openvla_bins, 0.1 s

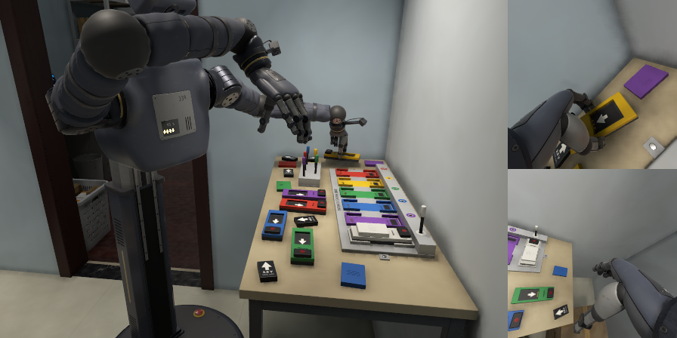R 64 -81 768, 1 94 34, 78 21 -59, 96, tips 15 -12 123, 21 106 124, 4 106 125, -13 107 122, -28 104 102. L 386 -66 1572, 1 94 34, -37 32 -87, 52, tips 15 -12 124, 23 -79 125, 6 -79 125, -10 -41 57, -22 -41 52. Base. Camera 1346, -1 -94 -34

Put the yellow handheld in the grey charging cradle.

128 128 128 128 128 128 255 128 128 128 128 128 128 128 128 128 128 128 128 128 128 128 127 128 123 128 144 134 98 128 128 128 128 128 128 128 128 128 128 128 128 128 128 128 128 128 128
